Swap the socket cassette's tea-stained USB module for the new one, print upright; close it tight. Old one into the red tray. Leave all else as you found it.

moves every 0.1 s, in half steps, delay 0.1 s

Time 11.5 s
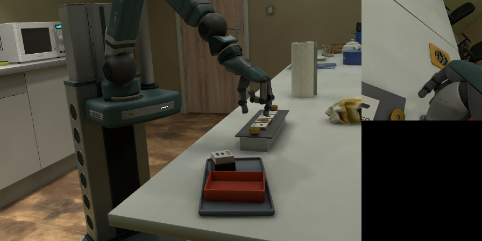C514 R545553475500600500571500430029t515516624i515577626m506543574e470450544

R500518504
R496532507
R496542507
R498544506
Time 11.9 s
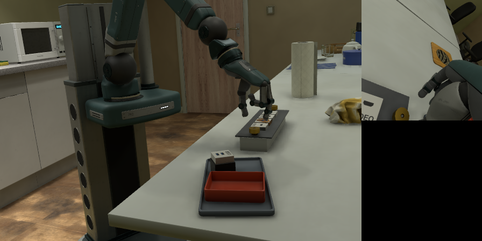C514 R545557476500600500571500430029t515516624i515577626m506543574e472451542

R500540504
R499532502
R500518500
hold
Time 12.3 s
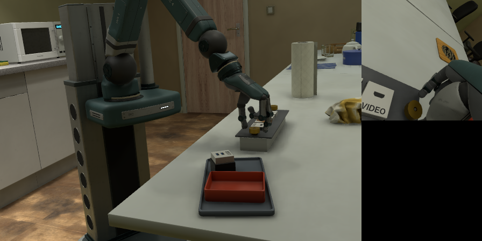C514 R544565477500600500571500430029t515516624i515577626m506543574e474453540

R500500500
hold
Rt500505500i500494500
hold
Rt500505500i500494500
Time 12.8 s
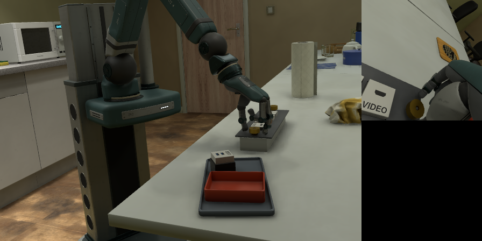C514 R544565477500600500571500430024t515519625i515573626m506543574e474453540

Rt500505500i500493500
Rt500504500i500494500
Rt500504500i500493500
Rt500504500i500493500
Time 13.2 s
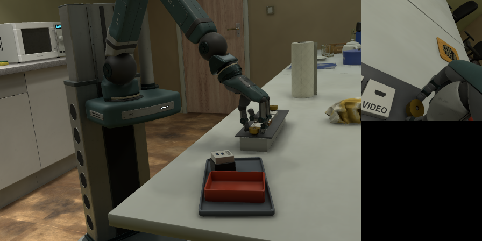C514 R544565477500600500571500430016t516524625i516566626m506543574e474453540

Rt500505500i500493500
Rt500501500i500497499
Rt500506498i501492497m500500499
Rt501512496i502486495m500500497
Rt501516495i503482494
Rm500500497
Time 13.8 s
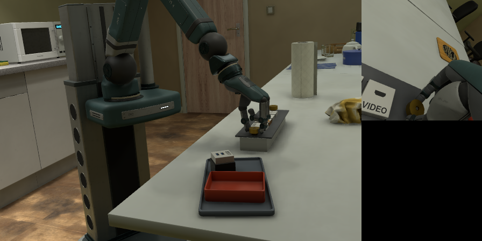C514 R544565477500600500571500430011t515527624i516563626m506543571e474453540

Rm500500497
Rm500500497
Rm500500497
hold
Rm500500497
hold
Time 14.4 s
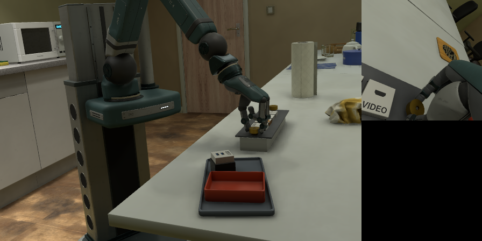C514 R544565477500600500571500430012t515527624i516563626m506543566e474453540

hold
Rm500500497
hold
hold
Rt502515496m500501499
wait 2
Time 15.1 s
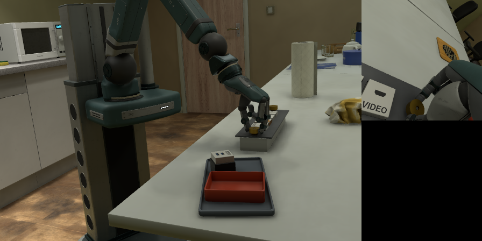C514 R544565477500600500571500430012t516527624i516563626m506544563e474453540

Rt501508498i501492498m500499502
Rt500496500i500504500m500499503
Rt500495500i500505500m500499503
Rm500500503
Rt501498500i499502500
Rt502499500m500500502
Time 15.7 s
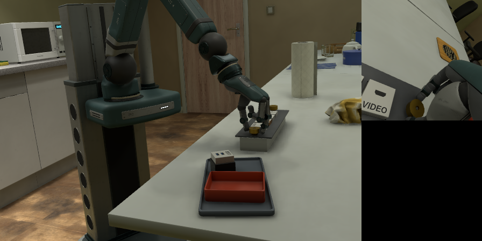C514 R544565477500600500571500430018t516522624i515568626m506543567e474453540

Rt502501500i499498500m500500502
Rt501507499i500492499
Rt501516497i502484497
Rt501520496i503480495m500500501
Rt496518496i503481495
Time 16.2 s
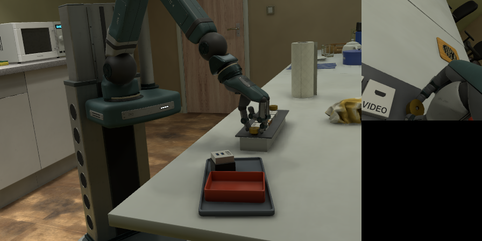C514 R544565477500600500571500430011t517527624i516564626m506543569e474453540

Ri503481494m500500501
Rt496518495
Rt497519495i504481493
Rt497520495i504480493
Rt498521495i504480493
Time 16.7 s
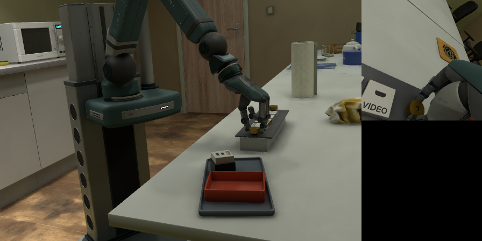C514 R544565477500600500571500430011t511527624i520563626m506543570e474453540

Rt500522495
Rt502522496i500480494m500500501
Rt504521496i497480493
Rt496503500i504497500
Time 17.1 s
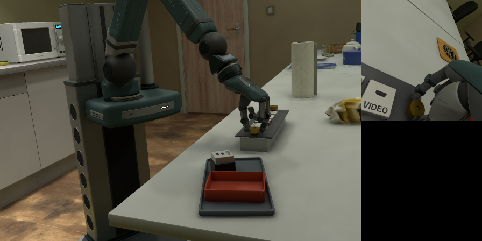C514 R544565477500600500571500430005t504531624i528558626m506543570e474453540

Rt495500500i504502500
Rt496498500
Rt500496500i499506500
Rt508492500i492508500
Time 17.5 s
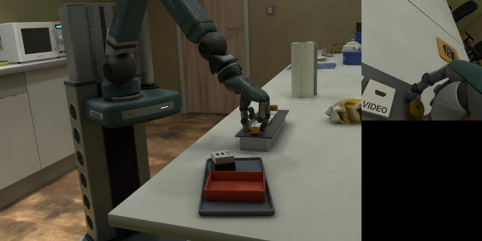C514 R544565477500600500571500430006t499531624i532560626m506543571e474453540

Rt515491500i486508500
Rt516493500i485506500
Rt511501499i490498499
Rt505511498i497488498
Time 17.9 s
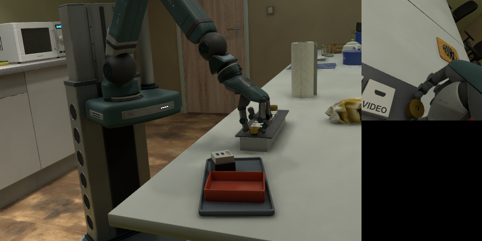C514 R544565477500600500571500430018t514523624i518568626m506543571e474453540

Rt502519496i501481496
Rt497518496i503481495
Ri503481494
Rt497518495
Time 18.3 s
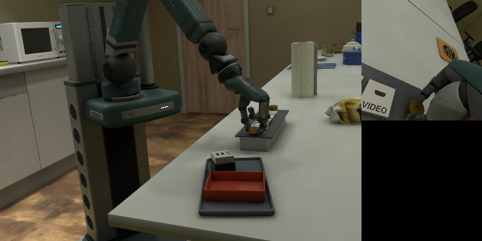C514 R544565477500600500571500430011t515527624i516563626m506543571e474453540

Rt498519495i504481493
Rt498520495
Rt498521495i504480493
Rt500522495
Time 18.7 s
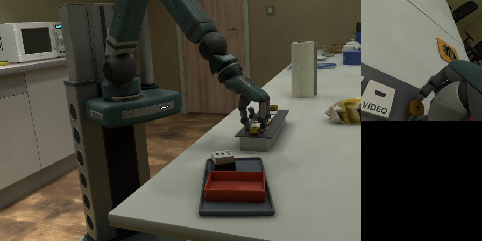C514 R544565477500600500571500430010t510527624i520563626m506543571e474453540

Rt501522496i500480494
Ri498480493
Rt495504500i504496500
Rt495501500i505499500
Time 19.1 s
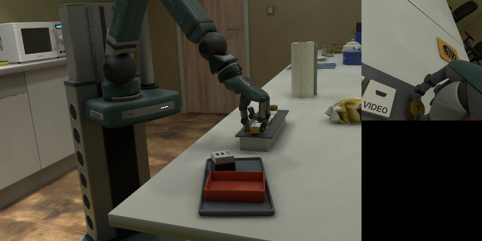C514 R544565477500600500571500430004t503532624i528558626m506543571e474453540

Rt495499500i504502500
Rt498497500i501503500
Rt505493500i495507500
Rt513491500i488508500
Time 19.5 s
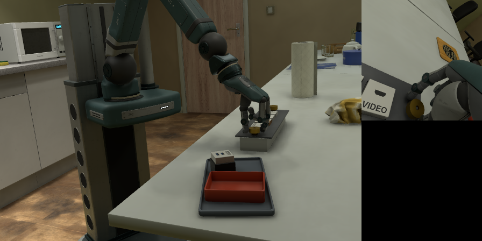C514 R544565477500600500571500430006t498530624i532560626m506543571e474453540

Rt517493500i484507500
Rt513498499i488502499
Rt507507498i494492498
Rt503516496i500483496
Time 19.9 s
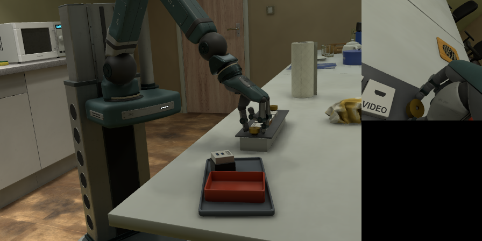C514 R544565477500600500571500430015t516525624i515566625m506543571e474453540

Rt502519496i503480495
Rt497517496
Rt497517496
Rt497518495i503482494
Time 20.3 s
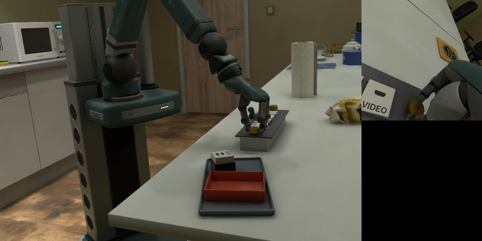C514 R544565477500600500571500430011t515527624i516563626m506543571e474453540

Ri503481493
Rt499519495i503481493
Ri503481493
Rt500520495i503481493
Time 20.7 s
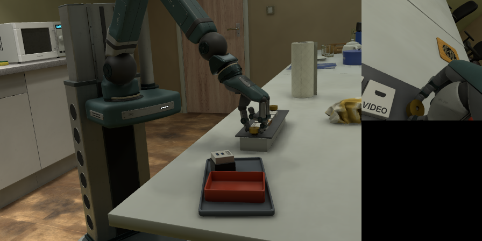C514 R545565477500600500571500430010t510527624i519563626m506543571e474453540

Rt501520495
Ri500481493
Rt498499500i502500500
Rt498496501i503503500
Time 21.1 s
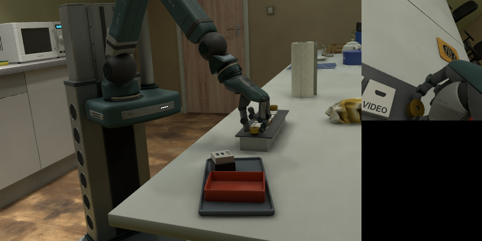C514 R544565477500600500571500430008t506529623i524561626m506543571e474453540

Ri502504500
Rt502496500i498504500
Rt507496500i493504500
Rt511496500i490503500
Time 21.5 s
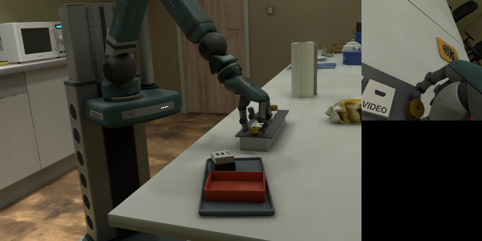C514 R544565477500600500571500430014t506525624i525566626m506543571e474453540

Rt510499500i491501500
Rt506505499i495495499
Rt503514497i500486497
Rt501520495i502480495
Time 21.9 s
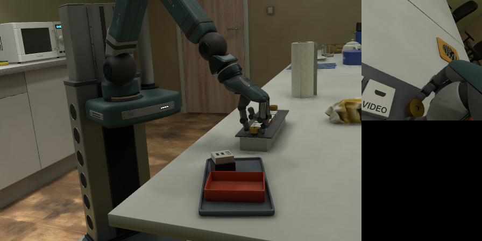C514 R544565477500600500571500430013t516526624i515565625m506543571e474453540

Rt497518496i503481495
hold
Ri503482494
Ri503482494
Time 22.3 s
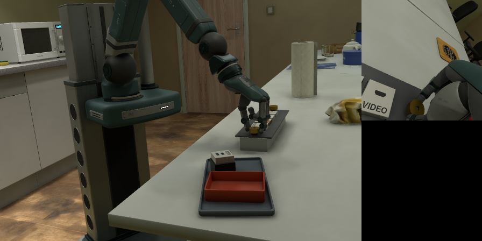C514 R544565477500600500571500430011t514527624i516563626m506543571e474453540

Rt499517495
hold
Rt499518495
hold
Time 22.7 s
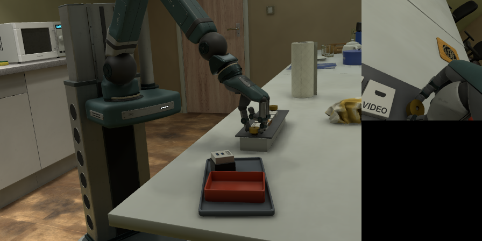C514 R544565477500600500571500430011t513527624i516563626m506543571e474453540

Ri503481493
Rt500499500i502500500
Rt500497500i502503500
Rt500495500i501504500
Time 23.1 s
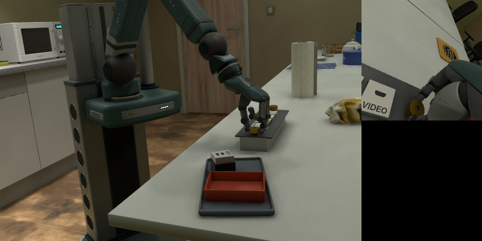C514 R544565477500600500571500430013t513526624i518564626m506543571e474453540

Rt501497500i500503500
Rt502498500i498502500
Rt504499500i497501500
Ri496500500
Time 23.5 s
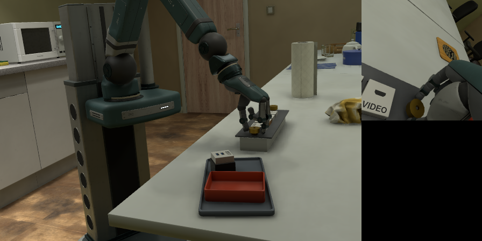C514 R544565477500600500571500430018t515522624i517568626m506543571e474453540

Rt502503499i498497499
Rt501511498i500489498
Rt501518496i503482495
Rt501519496i503480495
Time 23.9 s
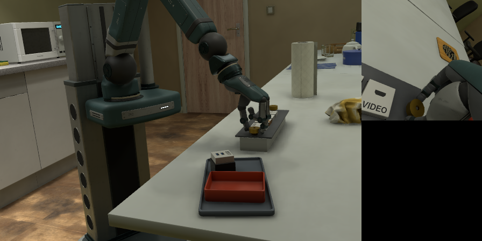C514 R544565477500600500571500430013t517526623i515565625m506543571e474453540

Rt497517496
hold
Ri503482494
hold
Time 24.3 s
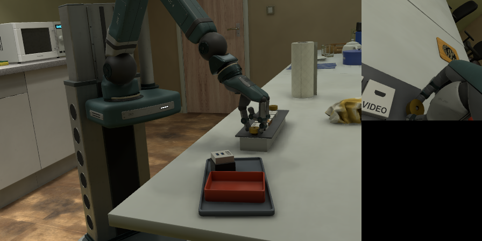C514 R544565477500600500571500430011t514527624i515563626m506543571e474453540

Ri503482494
Rt499517495
hold
hold
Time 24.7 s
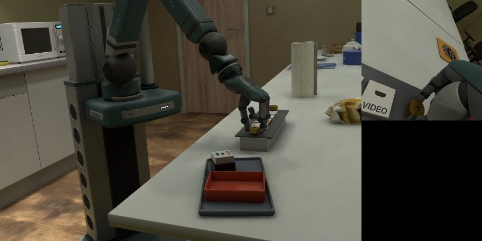C514 R545565477500600500571500430011t513527624i516563626m506543571e474453540

hold
Rt504512497i501488496
Rt503501500i500498499
Rt503495500i500505499
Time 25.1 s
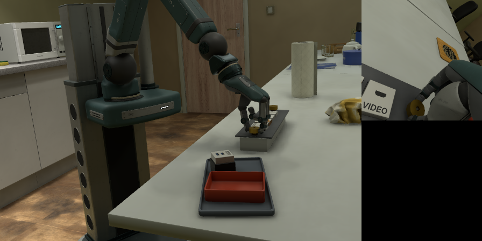C514 R545565477500600500571500430011t513527624i516564626m506543571e474453540

hold
Ri500503500
hold
hold
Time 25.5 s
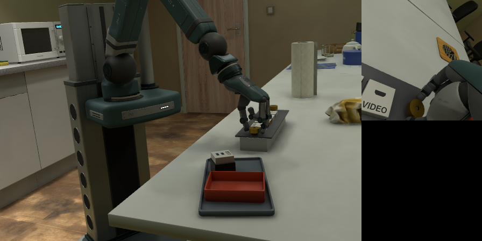C514 R544565477500600500571500430019t515522624i516568626m506543571e474453540

hold
Rt500501501i500501500m500500502
hold
Ri499501500m500500502
Rt500505500i500494500m500501502
Rt500506500
Ri500494500
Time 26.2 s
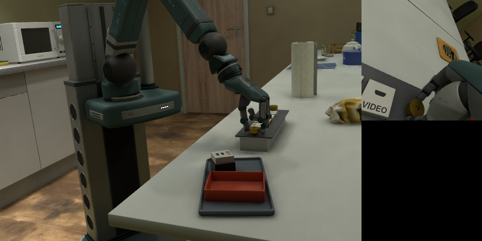C514 R544565477500600500571500430014t515525625i516566626m507544574e474453540

Rt500501499
Rt500505498i500494498m500500499
Rt500508498i501491497m500500497
hold
Rt500509499m500500497
Ri501492498m500500497
Rt500508498m500500497
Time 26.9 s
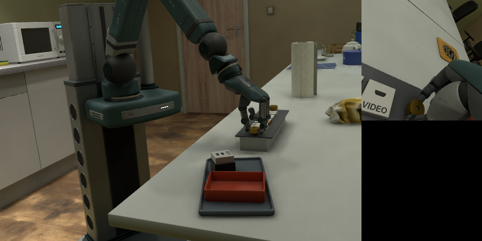C514 R544565477500600500571500430012t515526624i515564625m507544571e474453540

Rm500500497
hold
Rm500500497
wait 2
Rm500500497
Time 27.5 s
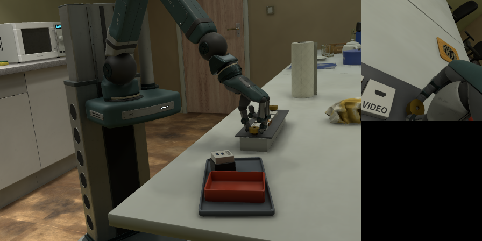C514 R544565477500600500571500430013t515527624i515564625m507544566e474453540

hold
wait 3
Rt500504499i500497499m500500501
Rt500496500i500504500m500500502
Rt500495500i500505500m500500503
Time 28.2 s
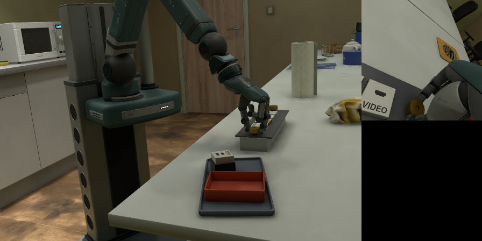C514 R544565477500600500571500430013t515526624i515565625m507544563e474453540

Rm500500503
Rm500500503
hold
Rt500501500i500499500m500500502
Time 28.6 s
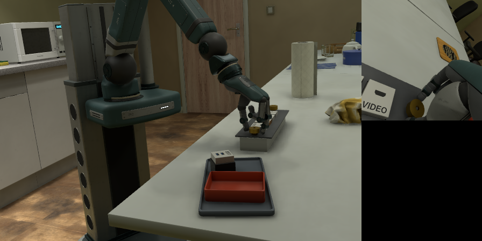C514 R544565477500600500571500430020t515522624i515569626m507544567e474453540

Rt500505499i500495499
Rt501510499i501490499
Rt501513498i502487498m500500501
Rt498510498i502489498
Rt497510498m500500501
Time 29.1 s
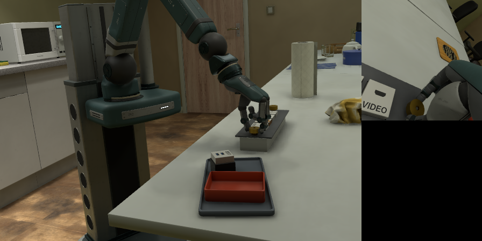C514 R544565477500600500571500430012t516527624i516564625m507544569e474453540

Rt496510498i503490497
Rt496511498i504490497
Rt495512498i505489497m500500501
Rt496513498i505488497
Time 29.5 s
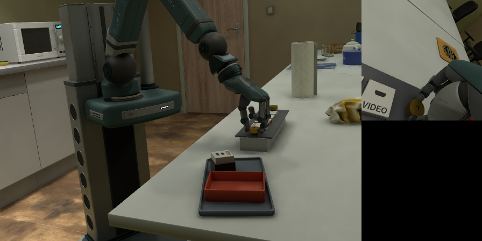C514 R544565477500600500571500430011t511527624i519563625m507544569e474453540

Rt497513498i504488497
Rt498513499i502488498
Rt500513499i500488498
Rt496502500i503498500
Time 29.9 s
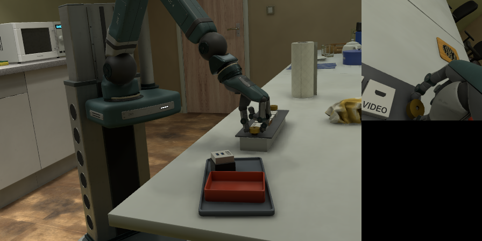C514 R544565477500600500571500430006t503531624i527560626m507544570e474453540

Rt495499500i505501500
Rt496498500i504503500
Rt500495500i499505500
Rt508493500i492507500
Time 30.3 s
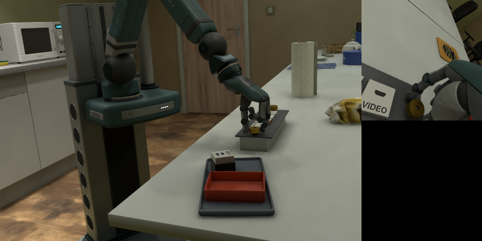C514 R544565477500600500571500430008t498530624i532561626m507544570e474453540

Rt514492500i486508500
Rt515494500i486506500
Rt510500499i491500499
Rt505506499i496493499
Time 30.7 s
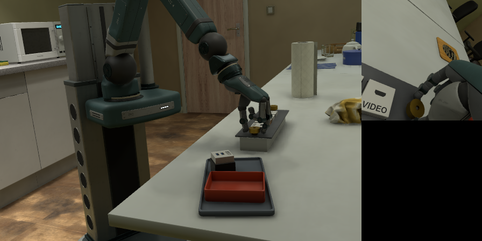C514 R544565477500600500571500430018t512523625i517569626m507544570e474453540

Rt502512498i500488498
Rt499511498i501488498
Ri502490497
Rt497510498i503490497
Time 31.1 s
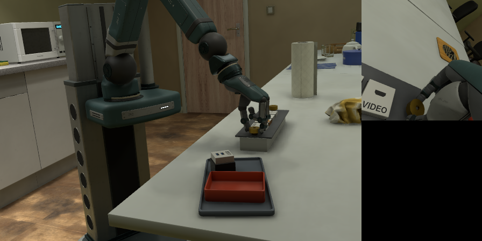C514 R544565477500600500571500430013t514526624i515564626m507544570e474453540

Rt497511498i505489497
Rt496512498i505489497
Rt496513498i505488497
Rt497513498i504488497
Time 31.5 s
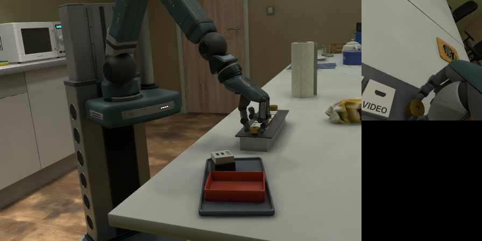C514 R544565477500600500571500430010t508528624i522563626m507544570e474453540

Rt498513498i502488497
Rt500513499i501488497
Rt497503500i503497500
Rt496500500i504500500
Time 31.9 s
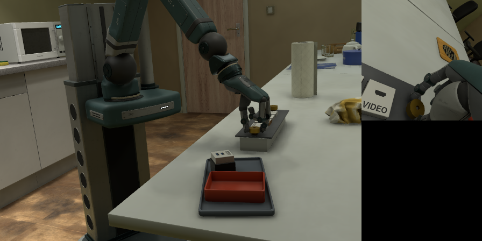C514 R544565477500600500571500430004t502532624i528559625m507544570e474453540

Rt495498500i504502500
Rt498497500i501504500
Rt504494500i495507500
Rt512492500i488508500
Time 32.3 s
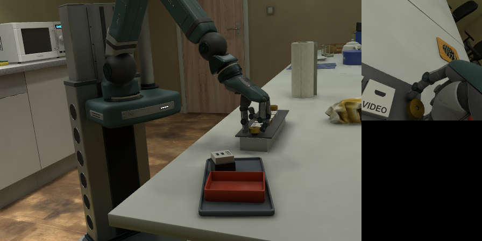C514 R544565477500600500571500430008t498530624i531561626m507544570e474453540

Rt515493500i485506500
Rt513497500i489502500
Rt507504499i494495499
Rt503510498i499490498
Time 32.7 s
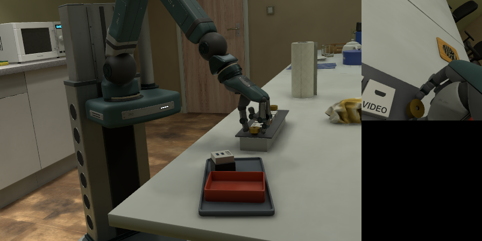C514 R544565477500600500571500430018t514523624i516568626m507544570e474453540

Rt502512498i501488498
Rt499510498i502489498
Rt498510498
Rt497510498i504489497
Rt496511498i504489497
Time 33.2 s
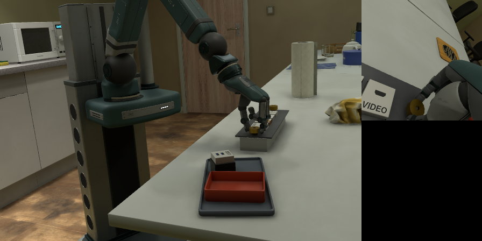C514 R544565477500600500571500430013t514526624i516564626m507544570e474453540

Rt495512498i505489497
Rt496513498i505488497
Rt497514498i504487497
Rt499514499i502487497
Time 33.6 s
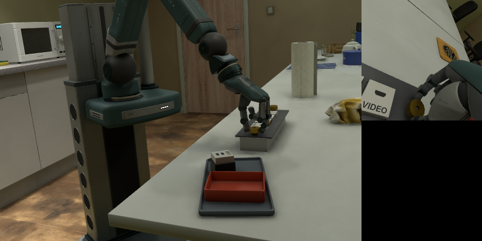C514 R544565477500600500571500430009t506529624i525562626m507544570e474453540

hold
Rt497502500i503499500
Rt495498500i504502500
Rt496497500i503503500
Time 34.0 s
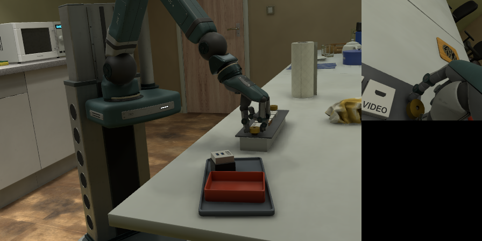C514 R544565477500600500571500430004t501532624i530559626m507544570e474453540

Rt501494500i498506500
Rt509492500i491508500
Rt515492500i486507500
Rt515496500i487504500
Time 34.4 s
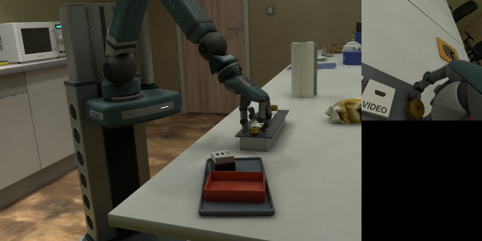C514 R544565477500600500571500430014t503526624i526566626m507544570e474453540

Rt510501499i492498499
Rt504508499i497492499
Rt502512498i500488498
Rt498511498i501489498
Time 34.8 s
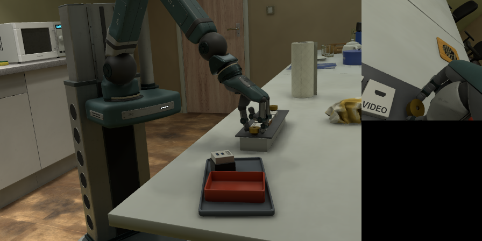C514 R544565477500600500571500430014t515526624i516565625m507544570e474453540

Ri502490498
Rt497510498i503490497
Rt496511498i504489497
Rt496512498i505489497
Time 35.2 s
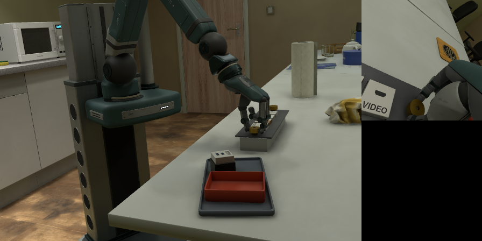C514 R544565477500600500571500430012t513526624i517564626m507544570e474453540

Rt496513498i505488497
Rt496514498i504488497
Rt497514498i502487497
Rt499514498
